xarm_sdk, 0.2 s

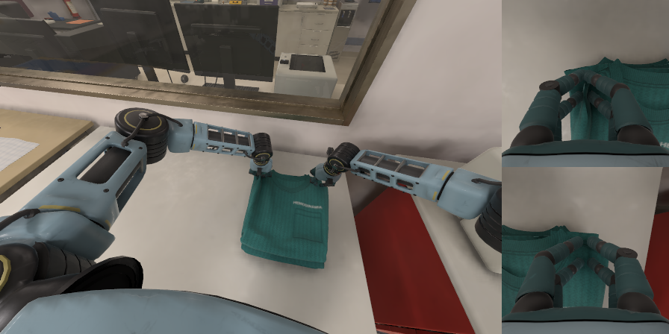R 589 -150 95, 31 2 -95, 7 -100 0, 5, tips 19 -11 131, 19 10 131, -19 10 131, -19 -10 131. L 571 93 94, 31 2 -95, 7 -100 0, 0, tips 18 3 130, 19 -6 132, -19 -9 130, -19 9 130. Base. Head 15 50. Camera 129 20 661, 62 17 -77, 26 -97 0
right.set_servo_cartesian([588.8, -149.5, 94.6, -179.9, -18.0, 4.0])
right.set_gripper_position(35)
right.move_thumb(18.6, -10.7, 131.0)
right.move_index(18.6, 10.2, 131.3)
right.move_middle(-18.6, 9.9, 131.2)
right.move_ring(-18.6, -9.7, 131.3)
left.set_servo_cartesian([570.9, 92.8, 93.9, -179.9, -18.1, 3.8])
left.set_gripper_position(0)
left.move_thumb(18.4, 3.0, 130.4)
left.move_index(18.6, -5.5, 132.3)
left.move_middle(-18.6, -9.3, 130.0)
left.move_ring(-18.6, 9.1, 130.4)
base.move(0.0, 0.0, 0.0)
head.move(15.0, 50.0)

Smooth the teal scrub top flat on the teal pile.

right.set_servo_cartesian([588.5, -148.0, 89.9, -179.9, -18.0, 4.0])
right.set_gripper_position(167)
right.move_thumb(18.6, -19.3, 131.6)
right.move_index(18.6, 19.5, 131.6)
right.move_middle(-18.6, 19.5, 131.8)
right.move_ring(-18.6, -19.2, 131.3)
left.set_servo_cartesian([571.0, 92.8, 93.7, -179.9, -18.1, 3.8])
left.move_thumb(18.4, -28.2, 105.8)
left.move_index(18.6, 40.3, 87.4)
left.move_middle(-18.6, 33.8, 93.0)
left.move_ring(-18.6, -34.6, 92.3)
base.move(-0.2, 0.0, 0.0)
head.move(14.9, 50.0)
